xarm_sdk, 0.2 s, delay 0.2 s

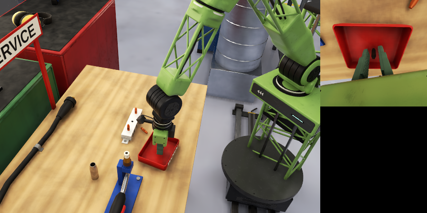R 776 -27 13, 1 0 -100, -67 -74 0, 24. Camera 1187 523 841, -44 -61 -66, -83 56 4
arm.set_servo_cartesian([775.6, -27.3, 12.8, -179.8, -0.3, -42.1])
arm.set_gripper_position(196)

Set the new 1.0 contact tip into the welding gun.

arm.set_servo_cartesian([774.2, -42.1, 40.2, -179.9, -0.2, -47.1])
